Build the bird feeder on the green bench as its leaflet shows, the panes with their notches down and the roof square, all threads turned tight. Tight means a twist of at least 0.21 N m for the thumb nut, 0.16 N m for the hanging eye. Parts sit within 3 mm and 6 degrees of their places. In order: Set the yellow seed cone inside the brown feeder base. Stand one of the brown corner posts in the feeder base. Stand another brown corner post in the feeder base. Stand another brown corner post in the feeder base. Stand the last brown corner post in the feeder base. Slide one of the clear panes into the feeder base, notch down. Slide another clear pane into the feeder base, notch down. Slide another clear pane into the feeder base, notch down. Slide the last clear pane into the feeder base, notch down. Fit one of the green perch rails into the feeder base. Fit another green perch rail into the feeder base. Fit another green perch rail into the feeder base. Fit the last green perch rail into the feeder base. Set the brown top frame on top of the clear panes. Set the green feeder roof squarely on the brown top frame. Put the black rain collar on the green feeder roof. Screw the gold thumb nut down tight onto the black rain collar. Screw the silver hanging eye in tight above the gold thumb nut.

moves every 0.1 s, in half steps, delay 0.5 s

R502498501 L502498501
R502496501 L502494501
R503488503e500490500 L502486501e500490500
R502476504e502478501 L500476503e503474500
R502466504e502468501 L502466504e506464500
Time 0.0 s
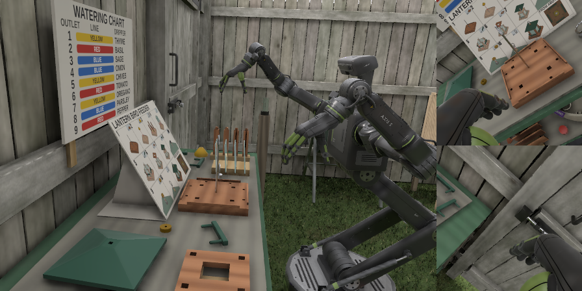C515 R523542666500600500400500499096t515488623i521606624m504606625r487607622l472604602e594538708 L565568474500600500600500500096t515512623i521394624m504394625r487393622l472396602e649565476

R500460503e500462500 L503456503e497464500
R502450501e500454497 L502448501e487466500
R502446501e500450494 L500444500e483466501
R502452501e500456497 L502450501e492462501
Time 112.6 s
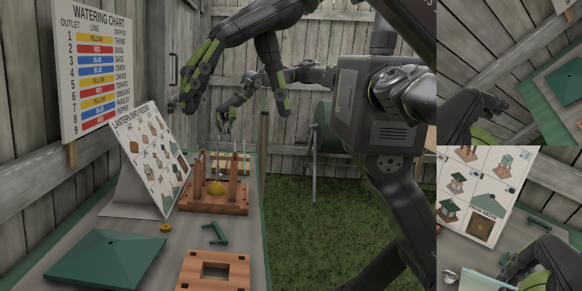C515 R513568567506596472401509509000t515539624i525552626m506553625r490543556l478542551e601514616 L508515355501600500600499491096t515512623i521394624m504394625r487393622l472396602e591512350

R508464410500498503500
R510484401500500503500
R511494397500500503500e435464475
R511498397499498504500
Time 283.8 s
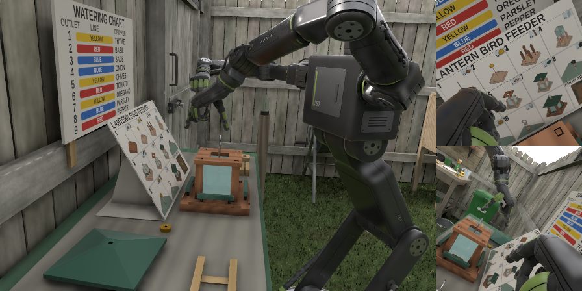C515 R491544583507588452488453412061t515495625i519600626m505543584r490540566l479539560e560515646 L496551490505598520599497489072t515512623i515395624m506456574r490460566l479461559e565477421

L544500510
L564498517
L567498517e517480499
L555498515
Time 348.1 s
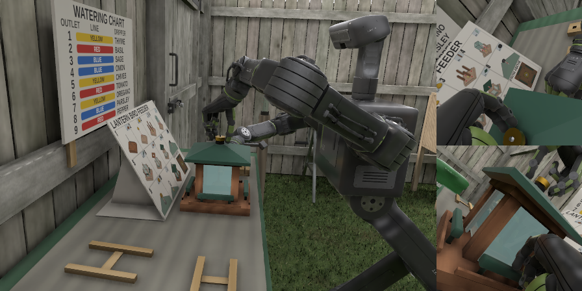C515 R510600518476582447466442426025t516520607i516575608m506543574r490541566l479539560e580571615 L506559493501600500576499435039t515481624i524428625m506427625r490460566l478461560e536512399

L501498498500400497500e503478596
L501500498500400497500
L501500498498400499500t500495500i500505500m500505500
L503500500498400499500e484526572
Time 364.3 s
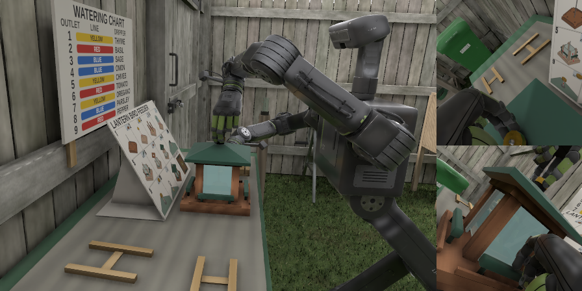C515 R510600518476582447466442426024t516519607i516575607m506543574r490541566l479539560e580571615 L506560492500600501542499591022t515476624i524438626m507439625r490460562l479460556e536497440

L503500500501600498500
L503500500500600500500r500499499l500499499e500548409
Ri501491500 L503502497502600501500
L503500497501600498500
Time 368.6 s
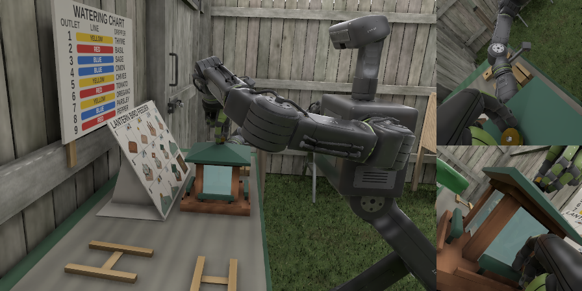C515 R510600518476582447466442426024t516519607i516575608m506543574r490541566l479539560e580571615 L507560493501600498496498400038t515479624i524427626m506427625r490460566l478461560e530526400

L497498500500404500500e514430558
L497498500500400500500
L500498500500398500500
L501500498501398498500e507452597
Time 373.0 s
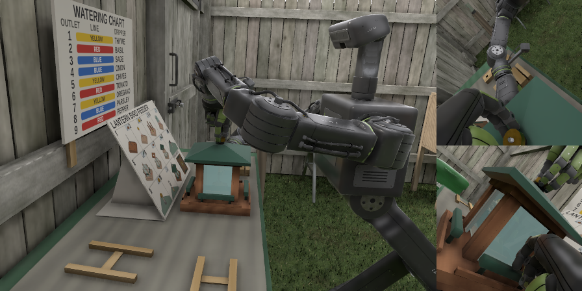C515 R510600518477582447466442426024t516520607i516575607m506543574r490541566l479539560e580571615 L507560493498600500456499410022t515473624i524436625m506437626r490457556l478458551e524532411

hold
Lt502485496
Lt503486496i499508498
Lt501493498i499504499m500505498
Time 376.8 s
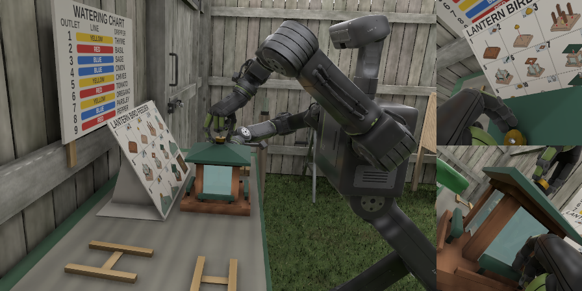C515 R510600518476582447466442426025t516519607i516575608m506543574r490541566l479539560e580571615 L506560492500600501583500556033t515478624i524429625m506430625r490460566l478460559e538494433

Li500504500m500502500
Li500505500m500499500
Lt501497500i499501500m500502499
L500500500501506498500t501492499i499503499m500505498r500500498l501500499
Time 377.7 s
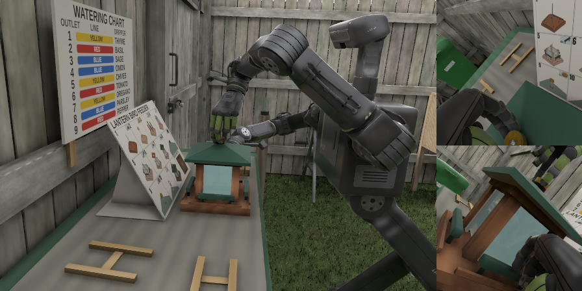C515 R510600518476582447466442426025t516519607i516575607m506543574r490541566l479539560e580571615 L507560492499600501544499590026t515478624i524437626m506437625r490460566l478460559e538496442

L500500500500600500500t500487497i499508498m500507497r500500497l500500498
L502502501500600500500t500486496i499509497m499508496l500499498e497532404
L502502501502600501500r500499497l500499498
L503500500501600498500l500499498
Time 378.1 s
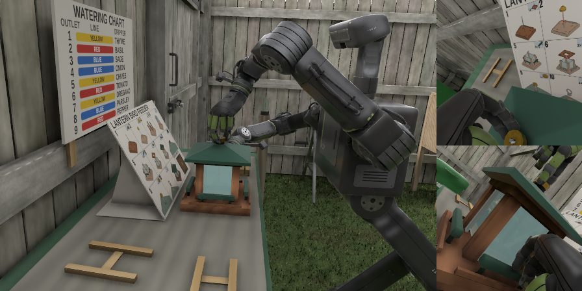C515 R510600518476582447466442426025t516519607i516575608m506543574r490541566l479539560e580571615 L507560492500600501579499562023t516475624i524437625m506439625r490460562l479460556e538495431

L503500500501598498500l500499498e496558424
L503502500500596500500i498510497r500499499
L504502498500592500500
L504500498501590498500e475582477
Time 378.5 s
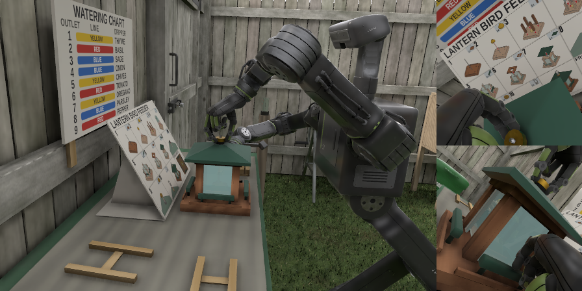C515 R510600518476582447466442426024t516519607i516575607m506543574r490541566l479539560e580571615 L506560492501600500600499501022t516475624i524436626m506439625r490460559l479460554e538498416

L504502498500590497500t500488497m500509496r499499499e464600496
L504502495500594497500
Ri501492500 L505502497498600499500
L505502497498600499500
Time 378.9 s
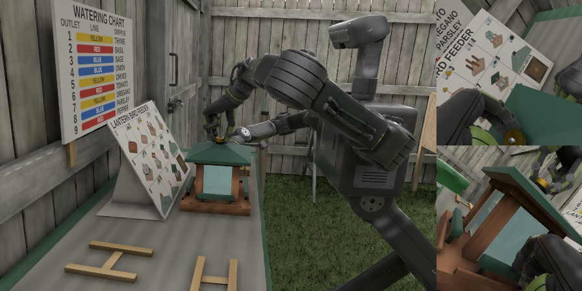C515 R510600518477582447466442426024t516519607i516574607m506543574r490541566l479539560e580571615 L506560493500600499575499433022t515474623i524436625m506438625r490459557l478459551e536511400

L505502494500600497500
L505502494497600497500e473516576
L504502493497600497500e476494587
L504502493497586497500e485490577
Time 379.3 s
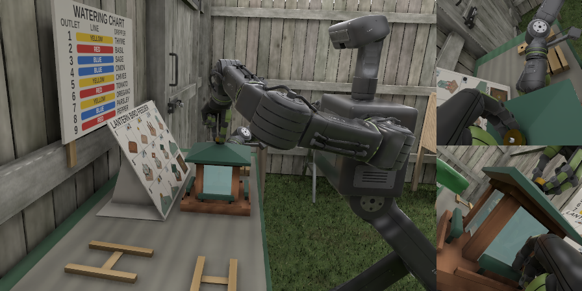C515 R510600518477582447466442426025t516519607i516575607m506543574r490541566l479539560e580571615 L506560493499600499507500400022t515474623i524436625m506438625r490458556l478458551e528531401

L504500493498566499500e491488560
Ri501491500 L502500491498540499500e496488536
hold
L501500493
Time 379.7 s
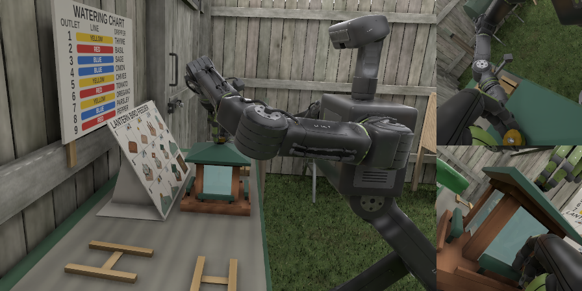C515 R510600518477582447466442426025t516519607i516575607m506543574r490541566l479539560e580571615 L507560494499600500444499417022t514474623i524436625m506438625r490458556l478458551e523535413

hold
Lt502488498i499507498m500508498r500499500
Lt501495499i500503499m500503499
Lt500501500i500499500m500499500r500501500
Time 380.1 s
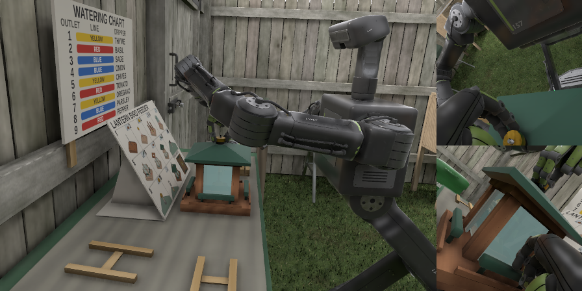C515 R510600518477582447466442426025t516519607i516575607m506543574r490541566l479539560e580571615 L507560493499600501411499454022t514475624i524437625m506438625r490458556l478458551e521533425

Lt500503500i500497500m500497500r500501500
Lt500505500i500496500m500496500
Ri501491500 Lt501506500i500491500m500491499r500500503l500500502
L501500498498502499500t501502500i500493500m501490499r500501504l500501503
Li500496500m501494500r500503504l501502506
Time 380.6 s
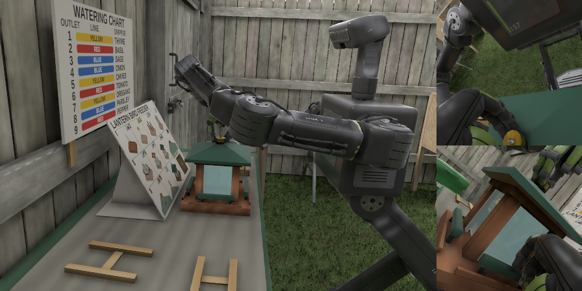C515 R510600518476582447466442426025t516519607i516575607m506543574r490541566l479539560e580571615 L507560493499600501411499454023t514475624i524436625m506438625r490457556l478458551e521533425

Ri501491501 Lr500501506
L500498497m500501501l500500503
L500498497500498500500m500501500l500500502
L500498497500480500500r500500502
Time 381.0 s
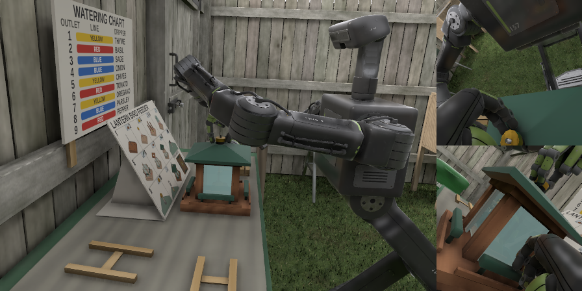C515 R510600518477582447466442426024t516519607i516575607m506543574r490541566l479539560e580571615 L507560493499600500411499455038t514481624i524427625m506428625r490459559l478459553e521533425

L498498499500456500500
L500500497500432500500l501500501e511496437
Ri501491500 L500500497500412500500
L500498497500400500500
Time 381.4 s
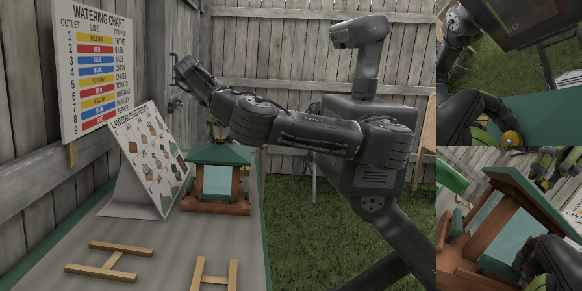C515 R510600518476582447466442426024t516519607i516575608m506543574r490541566l479539560e580571615 L507560493499600499411499455038t514480624i524427625m506426625r490460564l478460558e521533425

L498498499503396500500e534474419
L498498499503400500500
L500498500503402500500
L500498500502402501500e538430470
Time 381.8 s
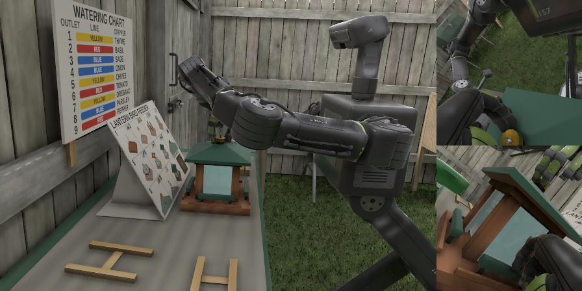C515 R510600518476582447466442426024t516519607i516575608m506543574r490541566l479539560e580571615 L507560493500600498442498419038t515480624i524427625m507427625r490460566l479461559e524532413

L500498500500406500500
L500496500501408498500
L500498500501408498500e521430528
L498498499500404500500
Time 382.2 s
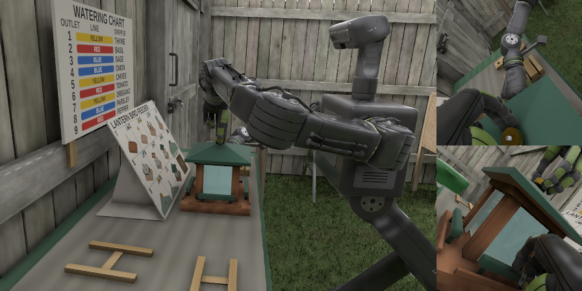C515 R510600518476582447466442426024t516519607i516575608m506543574r490541566l479539560e580571615 L507560493501600499513499401038t515480624i524427625m507427625r490460566l479460559e531525399

Ri501492500 L498498499500400500500
L500500500500398500500e509440583
L500500500500396500500
L500498500501398498500
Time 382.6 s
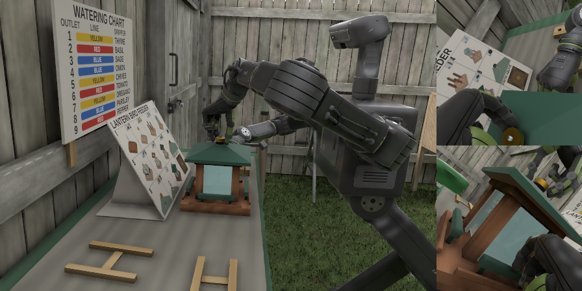C515 R510600518476582447466442426024t516519607i516575608m506543574r490541566l479539560e580571615 L507560493501600500568499426038t515480624i524427625m507427625r490460566l479460559e536513398

L500498500501398498500e505470600
L500500497498404499500
L501500498498422499500
L501500498500446497500e509492555
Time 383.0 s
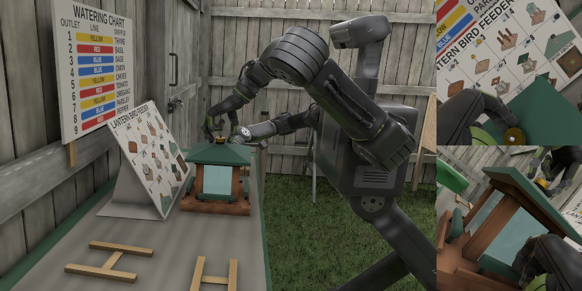C515 R510600518476582447466442426024t516520607i516575607m506543574r490541566l479539560e580571615 L507560492501600501600499492038t515480624i524427625m507427625r490460566l479460559e539499411

L501500498500474497500
Ri501492499 L501498498500492500500
hold
L498500499
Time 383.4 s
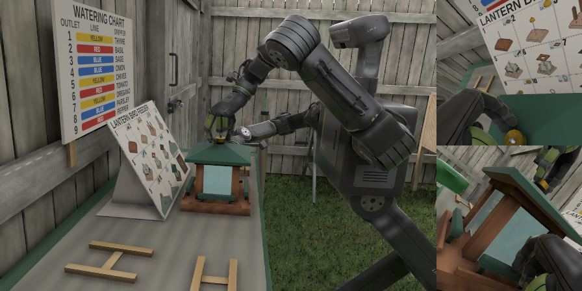C515 R510600518476582447466442426024t516520607i516575608m506543574r490541566l479539560e580571615 L507560492500600501580500560038t515480624i524427625m507427625r490460566l479460559e540492431

hold
hold
Ri501491500 L500500500
hold
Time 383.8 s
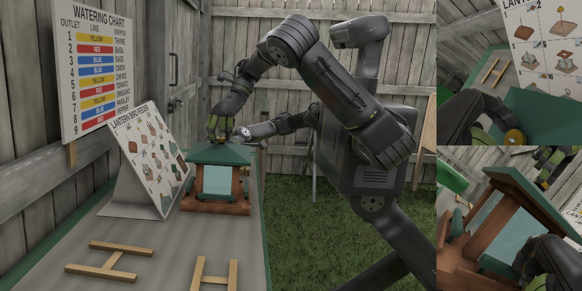C515 R510600518476582447466442426025t516520607i516575607m506543574r490541566l479539560e580571615 L507560492500600501568499573038t515480624i524427625m507427625r490460566l479460559e541491438

Ri501491501 L498500499
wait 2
L498498499498500499500t500497501i500503500m500503500
L498496499t500496501i500505500m500505500
L498496499t500496500i500505500
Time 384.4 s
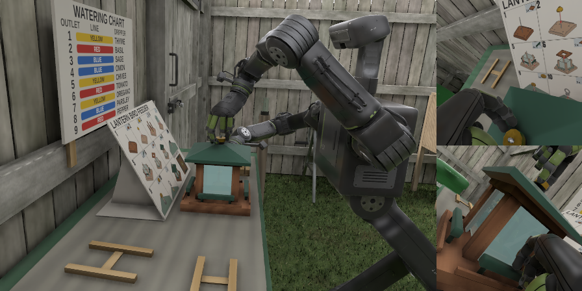C515 R510600518477582447466442426025t516520607i516575607m506543574r490541566l479539560e580571615 L507560493500600501568499573038t515480624i524427625m507427625r490460566l479460559e541491438

Ri501491500 Lt500495500i500505500m500505500
Lt500495500i500505500m500505500
Lt501500500i500505500m500505500
Lt500501500i500505500m500505500
Lt501491498i499503499m500503499
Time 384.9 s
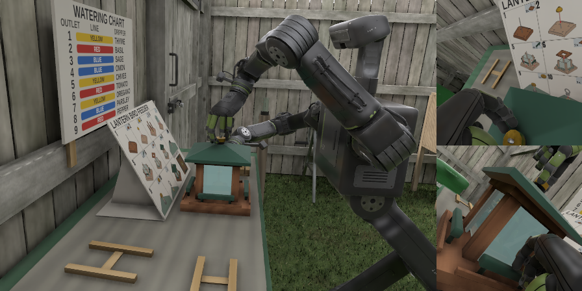C515 R510600518476582447466442426025t516520607i516575608m506543574r490541566l479539560e580571615 L507560493500600500568499573033t515478625i524430625m506429625r490460566l479460559e541491439

Lt502475493i498509497m499508496r500500498l500500498
Lt504462485i498515494m499514493r500500497
L498500499t505460483i498518493m499516492r500500497l500500497
L497500497499504502500i497520493m499517492r500500497
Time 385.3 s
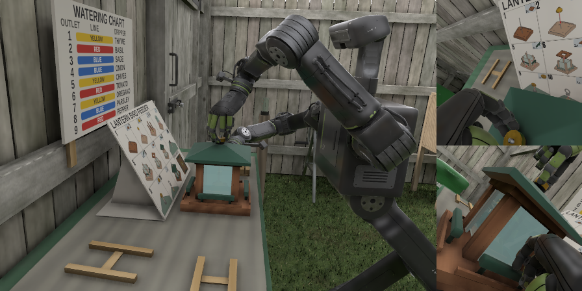C515 R510600518476582447466442426025t516520607i516575608m506543574r490541566l479539560e580571615 L507560493500600500568500573025t515475625i524435626m507435625r490460566l479460559e541491439

L497500497499518502500r500500497l501499498
L497500497500534500500t505461482r500500497l501499498
Ri501490499 L497500497500550500500t504461482i497519492r500500497l500499498
L497500497500564500500e499500445
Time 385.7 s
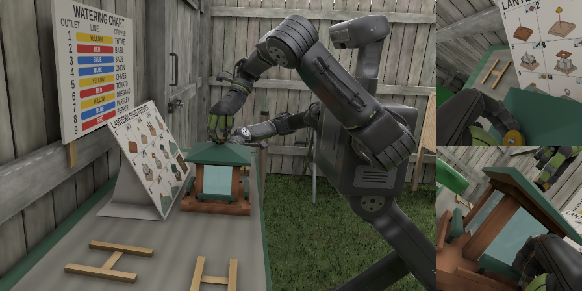C515 R510600518476582447466442426025t516520607i516575608m506543574r490541566l479539560e580571615 L507560493500600500568499573021t515473624i524436625m506437625r490460564l479460558e541491439

L497500497500570500500r500499497l500500498
L497500497500570500500
L497500497500558500500t502461482l500499498
L497500497500544500500
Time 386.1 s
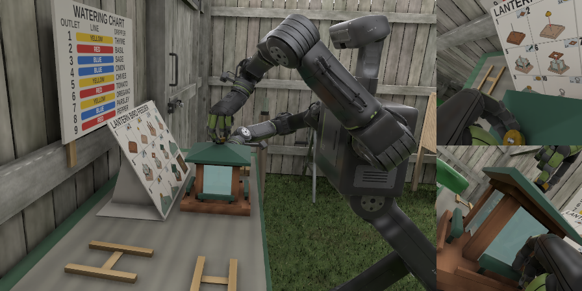C515 R510600518476582447466442426025t516520607i516575608m506543574r490541566l479539560e580571615 L507560493500600500580500560020t516472624i524437626m504438624r490460560l479459554e541491433

L496500499502526501500r500498499
hold
hold
L497500497499512502500e505500491
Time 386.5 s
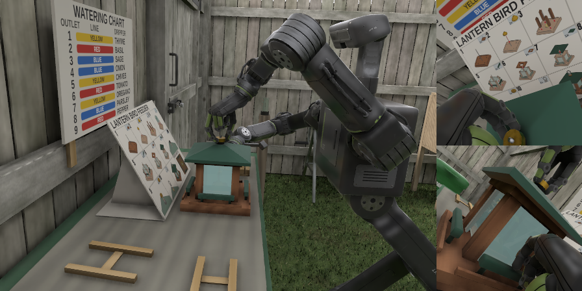C515 R510600518476582447466442426025t516519607i516575607m506543574r490541566l479539560e580571615 L507560493500600500599500515020t517472624i525437625m504438624r490459557l479459552e540494420

L497500497499528502500
L497500497500542500500
L496500499500550500500t502462482i496520492
L496500499500546500500
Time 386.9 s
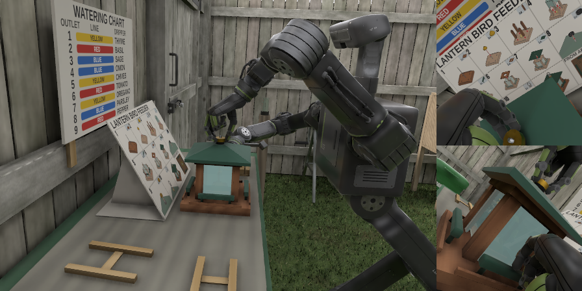C515 R510600518476582447466442426025t516519607i516575607m506543574r490541566l479539560e580571615 L507560493500600500600500499020t516472624i525437625m504438624r490458556l478458551e540495417

L497500497500536500500
L497500497502520501500e501508483
hold
hold
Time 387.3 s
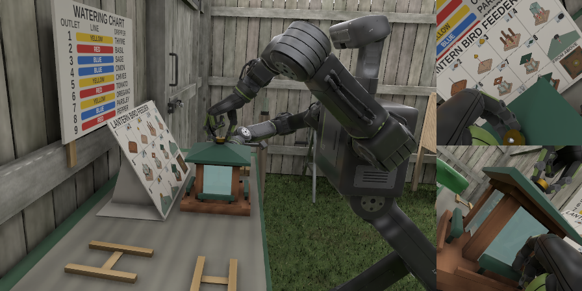C515 R510600518476582447466442426025t516519607i516575607m506543574r490541566l479539560e580571615 L507560493500600500597500477020t516472624i525437625m504438624r490457556l478458551e539499410

hold
L496500499500514500500t501462483
L497500500500530500500
L497500500500544500500
